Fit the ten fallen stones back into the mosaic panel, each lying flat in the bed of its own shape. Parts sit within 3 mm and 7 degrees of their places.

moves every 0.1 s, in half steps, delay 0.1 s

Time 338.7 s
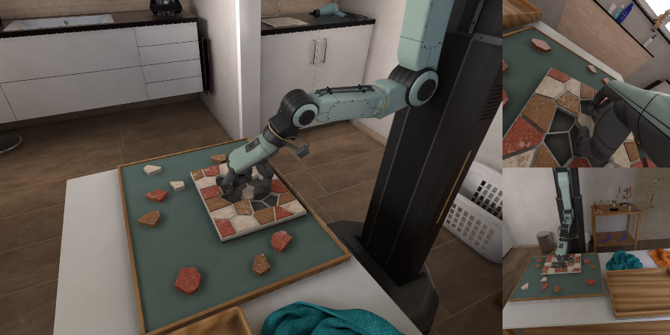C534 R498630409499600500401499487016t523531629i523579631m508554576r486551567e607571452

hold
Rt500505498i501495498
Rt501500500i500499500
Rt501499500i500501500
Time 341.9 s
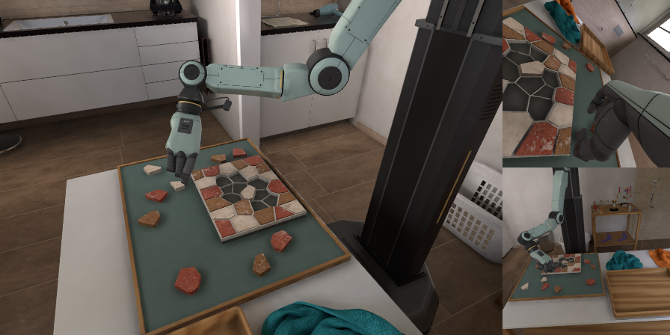C534 R457622420482598499499498400022t522527629i522585631m508553590r486548579e549561448

R463514511500464504500
R475514509500474504500
R487514505499486502500
hold
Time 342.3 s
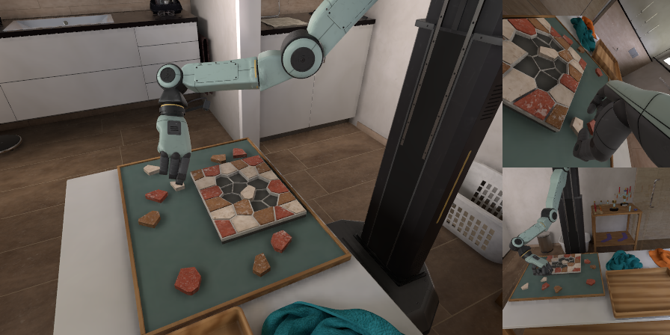C534 R449625422480598493527498404022t522527629i522585631m508553590r486548579e532551450

R500502500
R500500500502500501500
R500500500
hold
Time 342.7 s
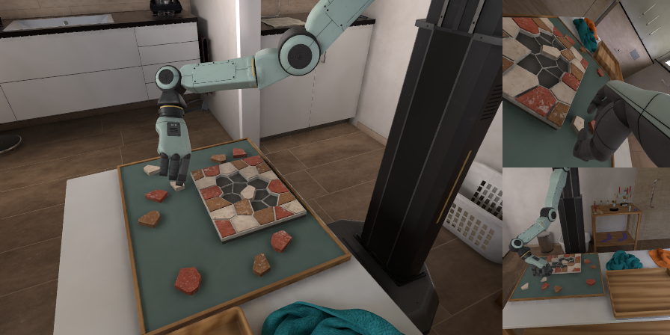C534 R449626422479598492529499404022t522527629i522585631m508553590r486548579e530549450

hold
hold
R499510497500498500500
R500520496
R499524497500498500500
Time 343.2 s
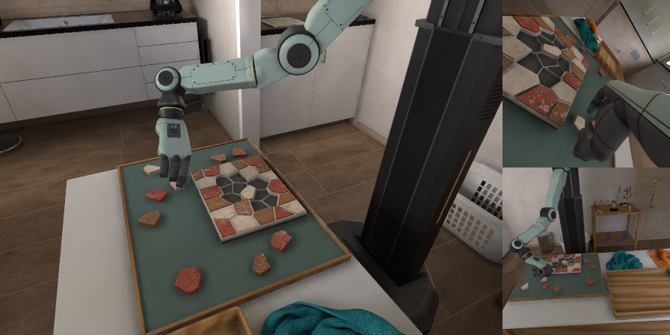C534 R449628422479598492530499405022t522527629i522585631m508553590r486548579e529549450

R499524497500498500500
R498516499
R500510500
hold
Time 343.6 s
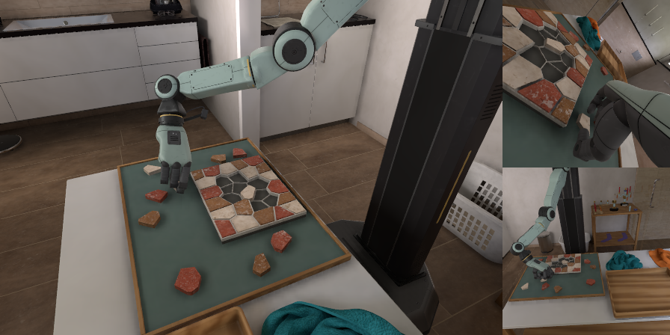C534 R448632421480598492531499405022t522527629i522585631m508553590r486548579e526546450

hold
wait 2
Rt500503500i500496500
Rt501505500i501495500
Rt500504500i500495500
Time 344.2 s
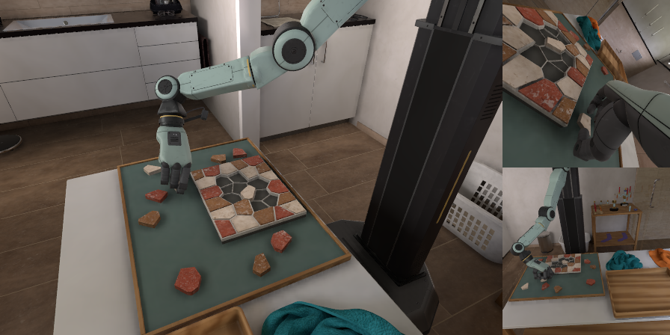C534 R448633422480598492531499405020t522529629i523583631m508553590r486548579e526546450

Rt500503500i501495500
Rt500502500i501495500
Rt500502500i501495500
Rt500499499i500499499
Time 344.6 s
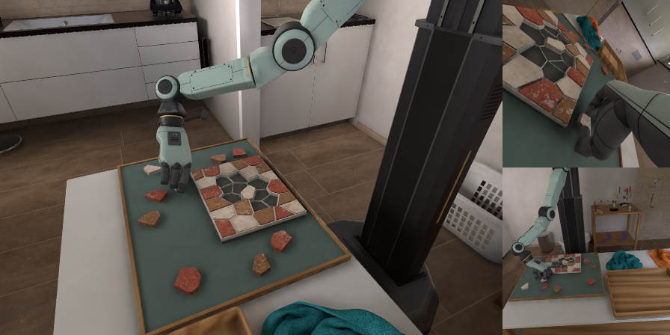C534 R448632421480598492531499405013t522532629i524577631m508553590r486548579e526546450

Rt500502499i500496498m500500498r500500499
Rt501506498i501494497m500499496r500500496
R500500500t501507498i501493497
R502494501t501509496i502490496m500500496r500500496
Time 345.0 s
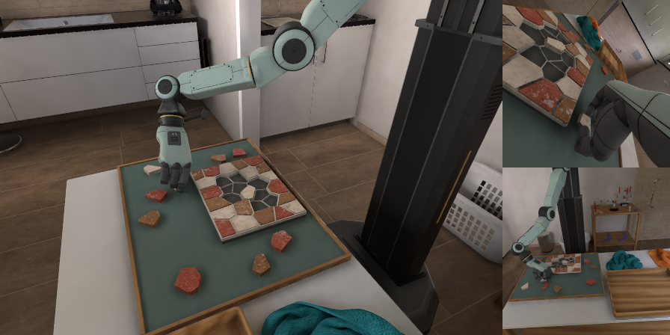C534 R448632422480598492531499405013t523533629i524577631m508552587r486548577e526546450

R500480500t500509496m500500496r500500497
R503472497500506500500m500500496r500501497
R514476497500518500500m500500496r500501497
R521480496500526500500m500500496r500501497
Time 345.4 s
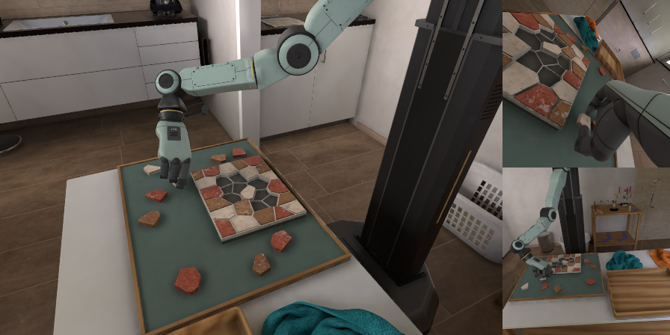C534 R449628421479598493527499404012t523533629i524577631m508552582r486549572e529549450

R524482495500530500500m500500496r500501497
R526486494500536500500m500501497r500501497
R532490491500544500500
R536492491500550500500m500501498r500502498
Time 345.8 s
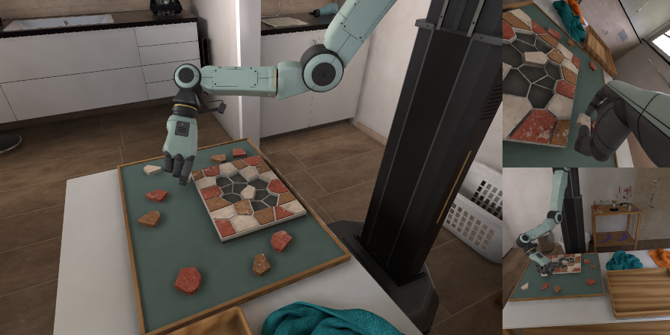C534 R455624421478598499501499400013t523533629i524577631m508553577r486550568e545559449

R542494491500556500500
R545494490500560500500
R543496490499560502500
R541498489499558502500
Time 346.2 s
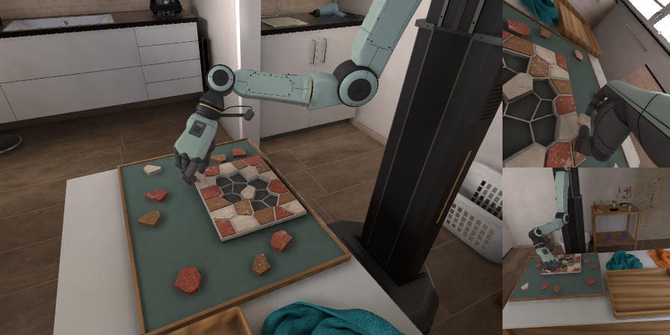C534 R464623419480598508458499409013t523533629i524577631m508554575r486552567e566568446

R541500491500554500500
R538500492500552500500
R533502492500550500500
R533502492500548500500
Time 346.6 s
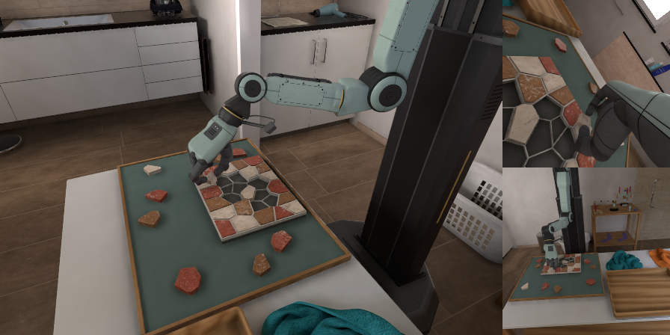C534 R473623417485598515425499434013t523533629i524577631m508554575r486552567e584572445

R533504494500546500500
R531506493500544500500
R528508494500542500500
R521508496500534500500
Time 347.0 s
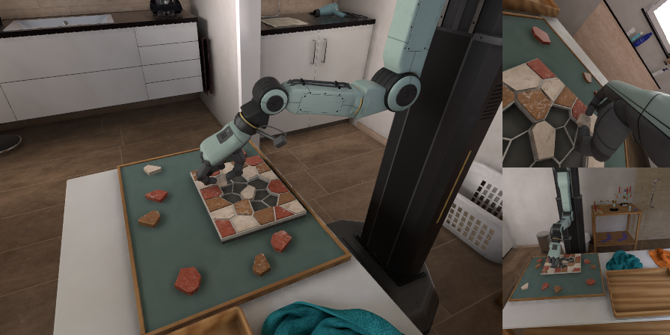C534 R480624416491598520407499464013t523533629i524577631m508554575r486552567e593572446

R512510496500520500500
R505510498500508500500
hold
hold
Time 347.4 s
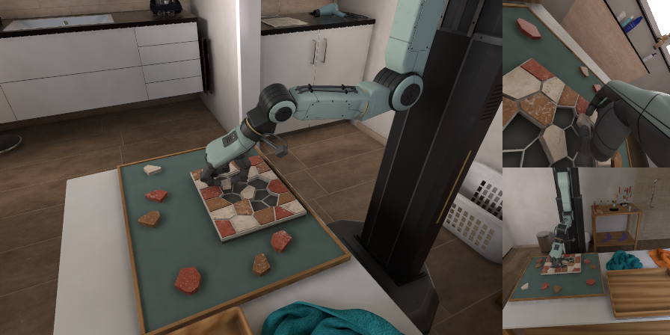C534 R483626416494598520403498477013t523533629i524577631m508554575r486552567e595572447

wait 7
R502504501
R504510502503502499500
R503512503
R500512500500500500500
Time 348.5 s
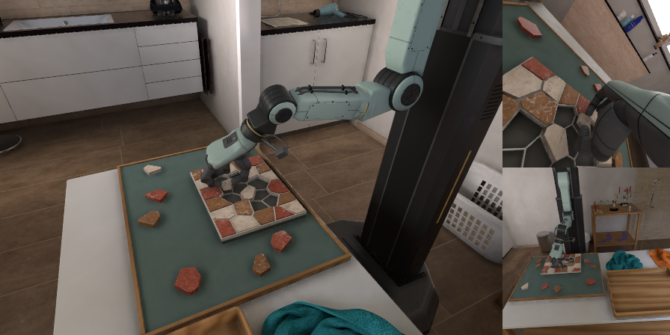C534 R483627416494598521403499478013t523533629i524577631m508554575r486552567e595572447

R500510500
R500506500
hold
hold
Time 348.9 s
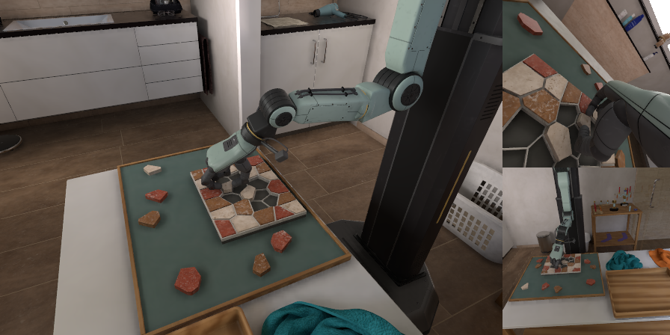C534 R483628416494598521403499478013t523533629i524577631m508554575r486552567e595572447

R500504500
hold
hold
hold
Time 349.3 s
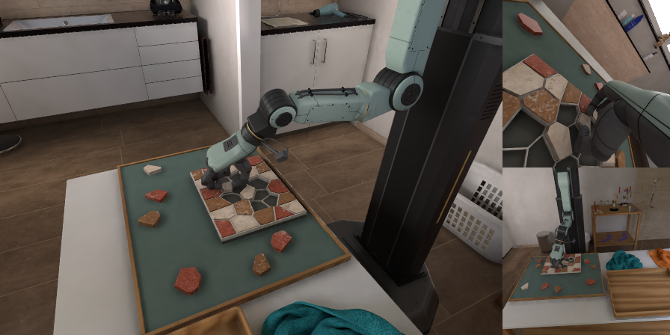C534 R483629416494598521403499478013t523533629i524577631m508554575r486552567e595572447

Rt500505498i501495498
Rt500501500i500499500
Rt500499500i500501500
hold
Rt500498499i500502500
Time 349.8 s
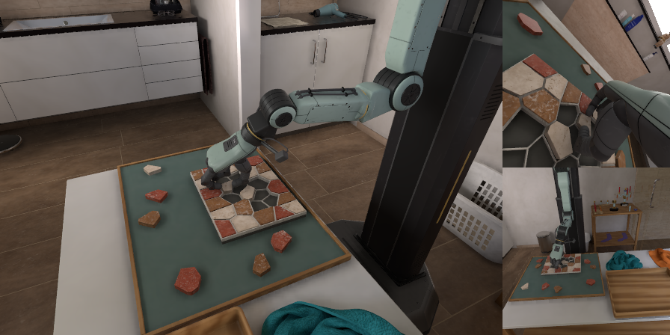C534 R483629416494598521403499478014t523532630i524577630m508554575r486552567e595572447

Rt500498500i500503501
Rt500497500i499505501
Rt500499500i499506501
Ri499506501
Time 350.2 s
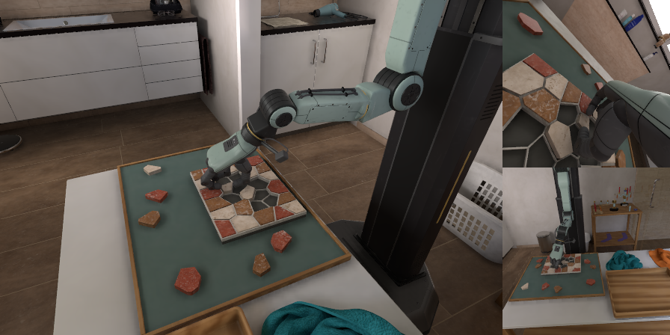C534 R483629416494598521403499478017t523530629i524578630m508554575r486552567e595572447

hold
hold
hold
R498488499t500496500i499508501m500499505r500498504
R491474496t500493501i498512501m500499507r500498506
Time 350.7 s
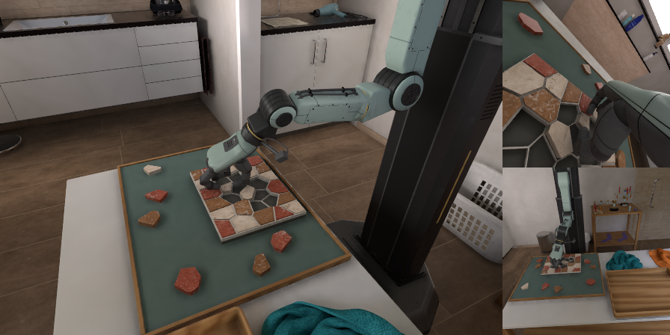C534 R483629416494598521403499478019t523530629i523582630m508554575r486552567e595572447

R466468482496504498500t498491504i498510504m500501508r500499506
R443470466493506497500t498493505i498504505m500500507r500499507
R419476454490508498500t497496504m500500506r500499506
R407484447487510499500t499499502m500499505r500498505
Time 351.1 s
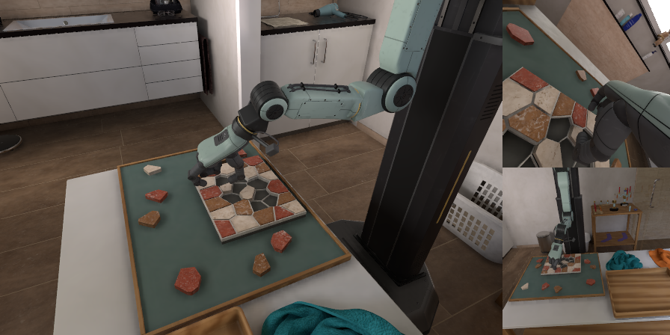C534 R476623412495598518402499480034t521520633i521595635m508553585r486550575e587572444

R404490443486510498500i500499500
R402496443486508498500
R404502445487508499500
R407508447487510501500
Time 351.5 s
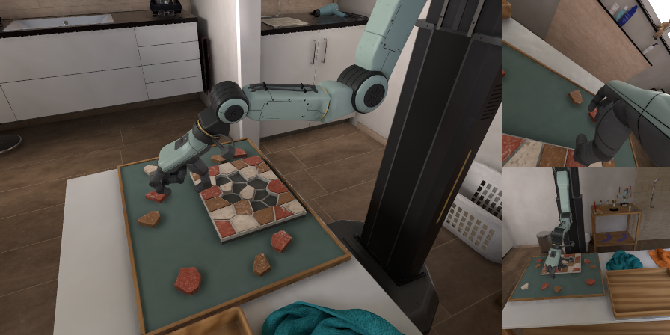C534 R455621399499600509401500487034t520519635i521594636m508552590r486548580e565567435

R423514455488508502500
R445518466491506501500
R471518482
R490514494
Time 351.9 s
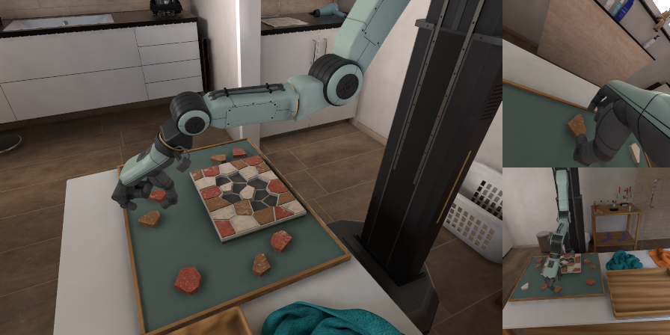C534 R438623388500600501400500493034t520519635i521593636m508552590r486548580e547559427

R498510499
hold
hold
hold
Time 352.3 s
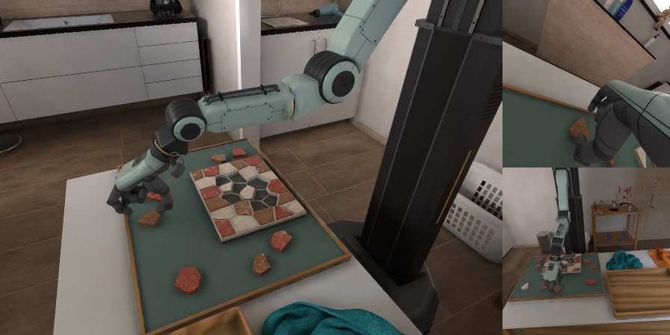C534 R437625388499600501400500494034t520519635i521593636m508552590r486548580e546558426

hold
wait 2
R502510501499502502500
R503522499497504501500
R503528499498504499500
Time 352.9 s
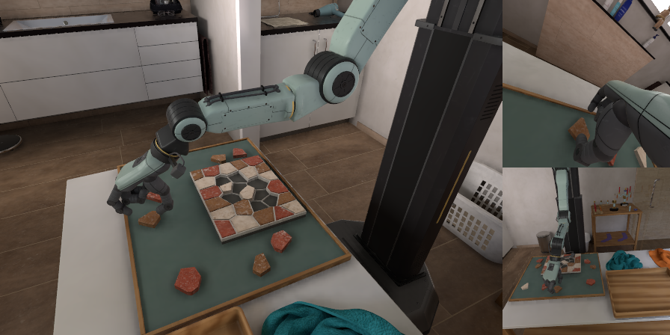C534 R437626388499600500400499494034t520519635i521593636m508552590r486548580e546558427

R501524498
R500520500
R500512500
R500504500499502502500
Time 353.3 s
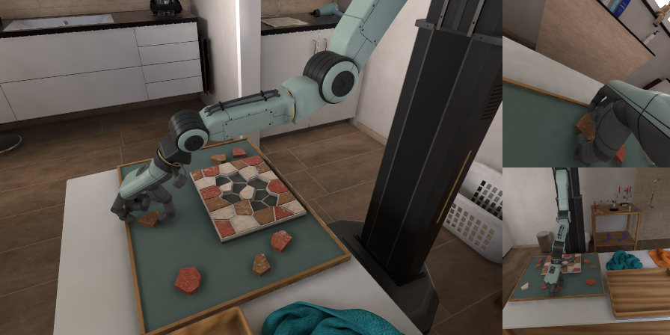C534 R437632387499600499400499496034t520519635i521593636m508552590r486548580e545557426

hold
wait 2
Rt501501497i501498497
Rt502505494i502495495
hold
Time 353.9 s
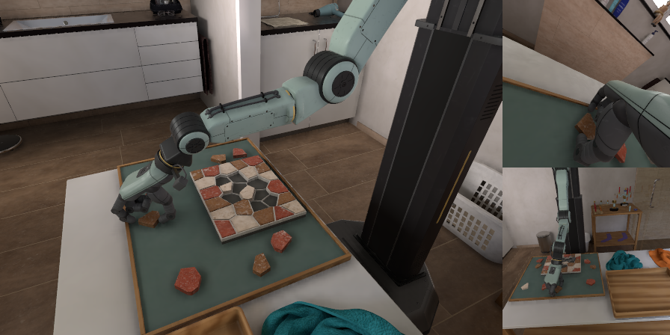C534 R437633387498600499400498497033t520520634i521593635m508552590r486548580e546558426

Rt501504497i501496498
Ri500497499
Ri500495500
Rt500502500i500495500
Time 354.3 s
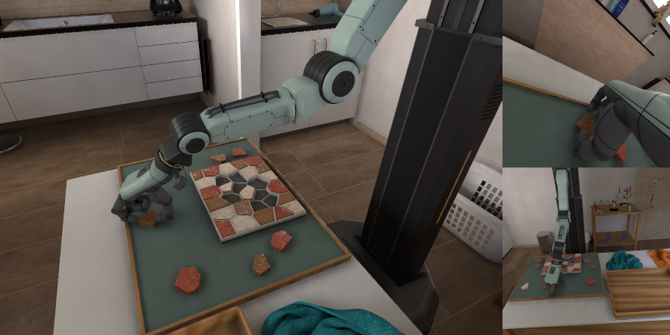C534 R437633387498600499400498497026t522525629i523587631m508552590r486548580e546558426

Rt500501500i500499500
Rt500505499i500497498m500500498r500501499
Rt500508498i501493497m500499496r500500496
R500498500t501510497i502491496
R500486500m500500496r500500496
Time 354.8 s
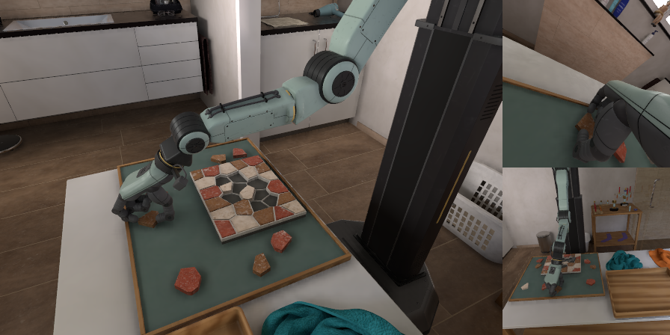C534 R437633387498600499400498497024t522525629i522586631m508552587r486549578e546558426

R505474504500496500500i502490497m500500496r500500497
R526470521500484500500i501490497m500500496r500500497
R549474539500472500500m500500496r500501497
R565480553500464500500
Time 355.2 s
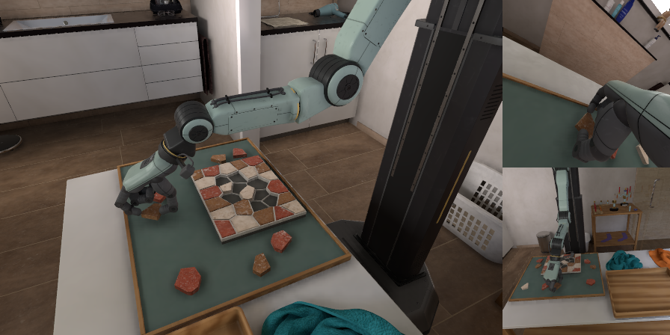C534 R441627390498600499401498489024t523525629i523586631m508552582r486548573e550560429

R571486559500460500500m500500496r500501497
R574490561501456498500
R576494562501454498500m500501498r500501497
R579496565500454500500
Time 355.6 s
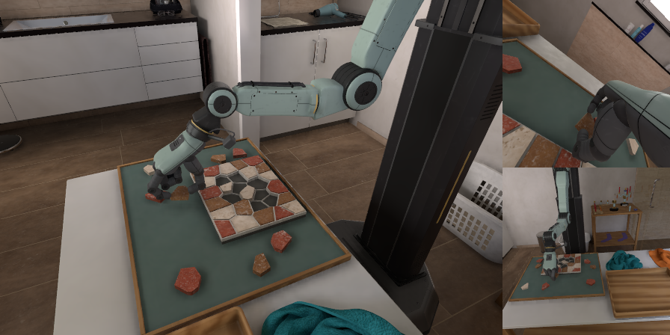C534 R455624402498600499407498462024t523525629i522586631m508552578r486550570e565568439

R583498567500452500500t500510497m500502499r500502499
R579502565501454498500
R566506555501460498500
R550510542499470497500
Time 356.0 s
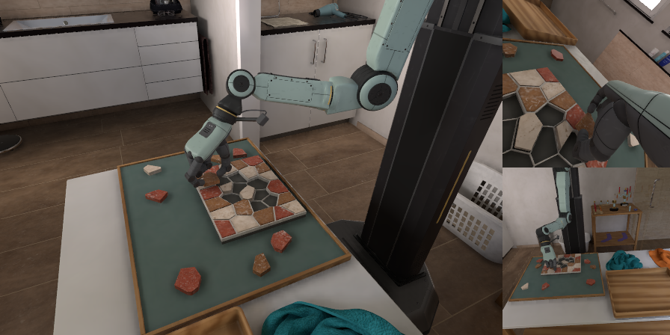C534 R474624417497600499429497430025t522525629i522586631m508554576r486552568e579571446

R531512526500482496500
R514510512502490496500
R505506504
R502502501
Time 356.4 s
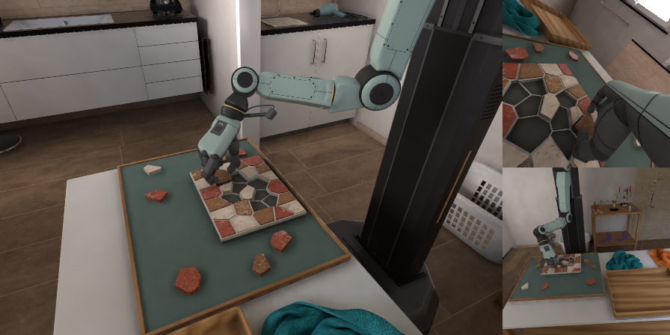C534 R480626422499600498439498421025t522526629i522586631m508554576r486552568e582571447

hold
hold
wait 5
R500504500500502500500
R498508499
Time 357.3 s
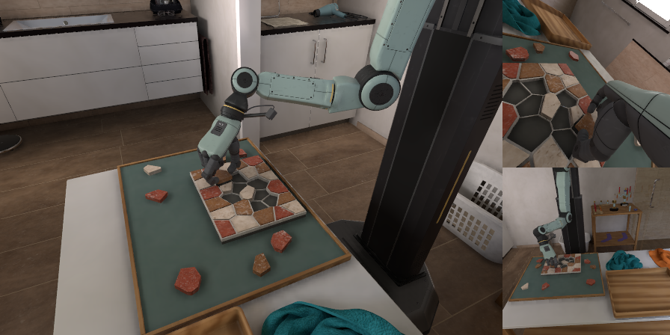C534 R480626422499600499438498421025t522526629i522586631m508554576r486552568e581571447

R500510500502502501500
R500510500
R500508500
R500506500
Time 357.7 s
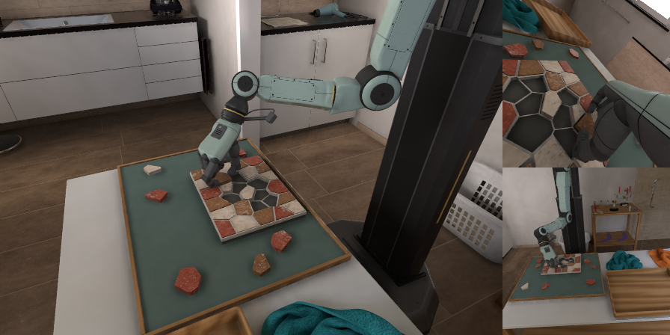C534 R480629422499600499437499422025t522526629i522586631m508554576r486552568e582571447

hold
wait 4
Rt500505499i501495499
Rt500499500i500499500
Ri500501500
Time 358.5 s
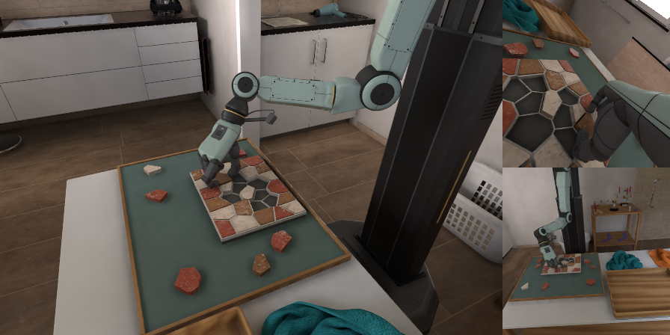C534 R480629422499600499437499422025t522525629i522586631m508554576r486552568e582571447

Rt500499500
Rt500499500i500502500
Rt500498500i500503500
Rt500498500i499504500
Ri499504500
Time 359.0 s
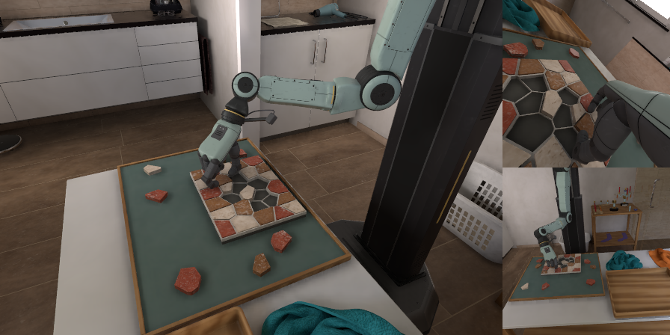C534 R480629422499600499437499422028t522524629i523587630m508554576r486552568e582571447

hold
Ri500502501
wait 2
R502488496500496500500
R502474490500490500500
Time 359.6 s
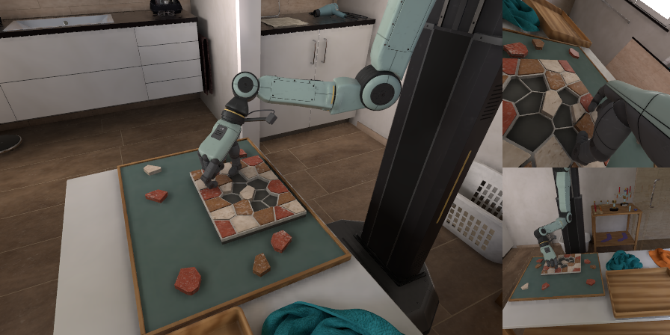C534 R480629422499600499437499422031t522522629i522590631m508554576r486552568e582571447

R509470473501474503500i500499500m500499505r500498504
R517476453503456503500i500499499m500498508r500499506
R522484440503442503500t500501499i500499499m500498509r500499506
R524486432500432504500m500500507r500499506
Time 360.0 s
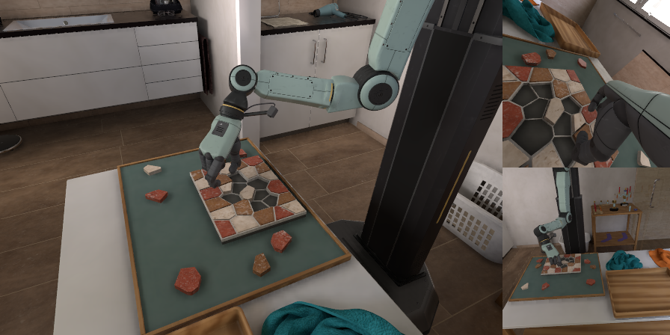C534 R483623416497600500454499411030t522522629i522590631m508552581r486550572e579571446

R525490428500428506500m500501505r500498505
R526492426500428506500r500499504
R528496427498428506500
R527498429498428506500m500500501r500500501
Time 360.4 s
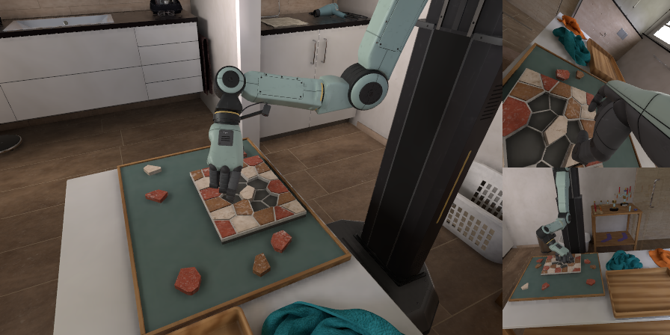C534 R488621401492600499506499400029t522523628i522590630m508553589r486549578e571569443

R525498428496428505500
R525498428497428503500
R524500430497430503500
R524502430494430504500
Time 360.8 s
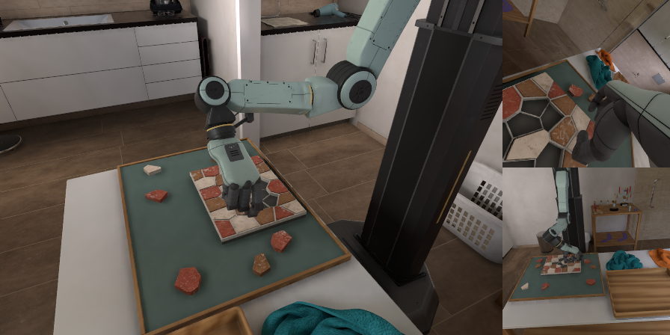C534 R494621385490599492558499419029t522523628i522590630m508553589r486549579e560566436

R526504431494428504500
R525506428495428502500
R523508429493430501500
R521510433493434501500
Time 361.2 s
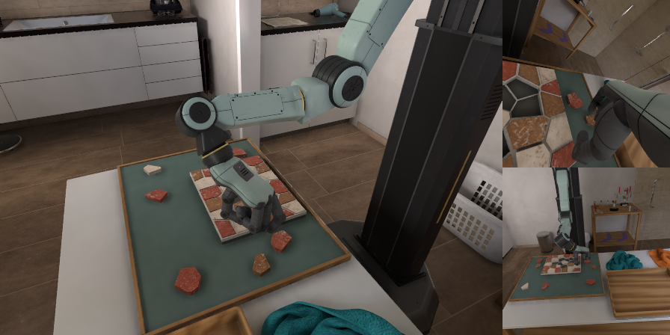C534 R500622368494598484592499462029t522523628i522590630m508553590r486549579e549559424

R518514445496444500500
R516514457496458500500
R509512473497474501500
R505510489498488499500
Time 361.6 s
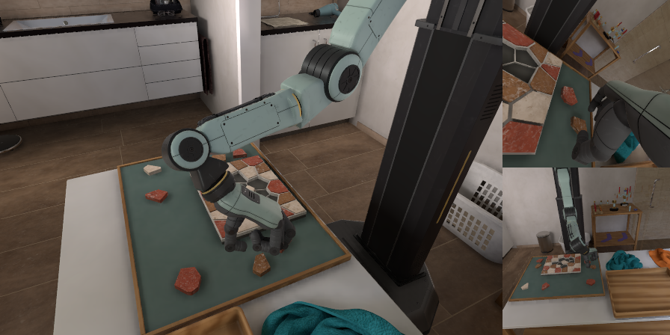C534 R505625356502598479600499504029t522523628i522590630m508553590r486549579e541549410

R501506498
hold
R500500500
hold
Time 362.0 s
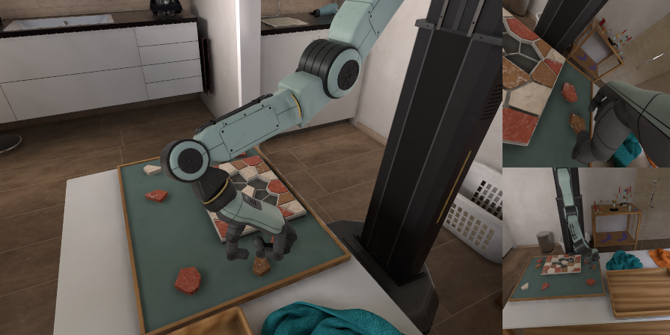C534 R505626354504597478600498510029t522523628i522590630m508553590r486549579e540547407

hold
hold
hold
R500510500t500503500i500497500
R501520503501502503500t499501501i500499500
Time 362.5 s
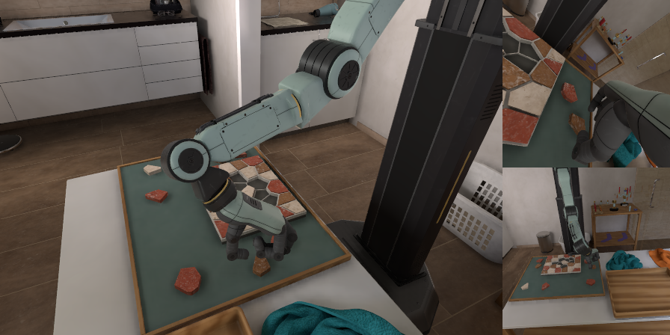C534 R505626354504597478600498509029t522523628i522590630m508553590r486549579e540547407

R501522503t500504499i501496499m500500498r500500498
R504522502t500502500i500498500m499500500r500500501
R500516500t500502500i500498500m499500500r500500501
R500512500t501505499i501495499m500500497r500500498
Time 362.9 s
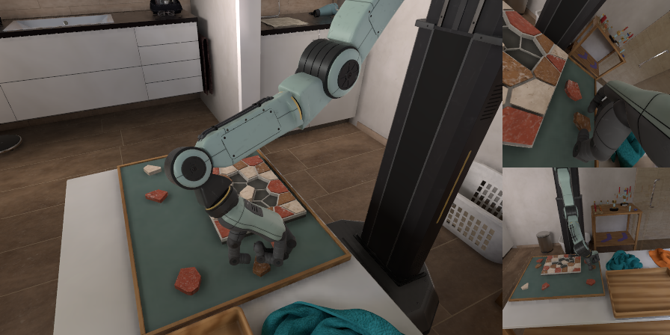C534 R505631354502598478600499509024t522527628i522586630m508553589r486549579e539547407

Rt500499500i500499500m501500501r501500500
Rt500499501i500501501r500500501
R500500500t500498501m500500502
hold
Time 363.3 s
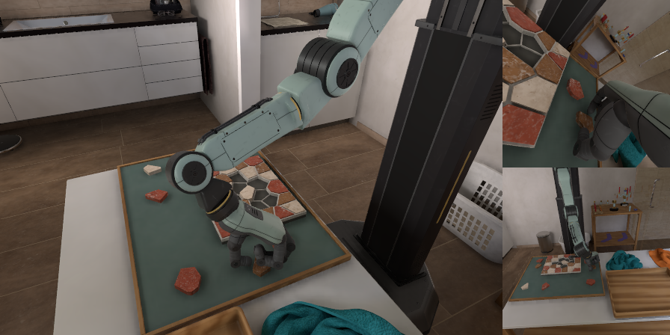C534 R505633354502598478600499509021t522528628i523584630m508552589r487548579e539546406

hold
Rt500502500i500498500
Rt500505500i500495500
hold
Ri501495500
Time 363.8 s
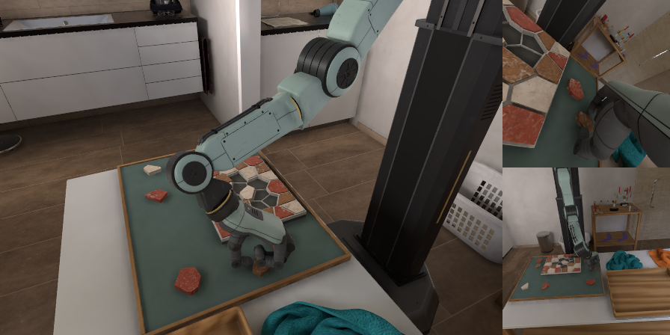C534 R505633354502598478600499509018t522530629i523582631m508552590r486549580e539546406

Rt500502500i501495500
Ri501495500
Rt500498500i500499500
Rt500502498i500497498m500500499r500500499
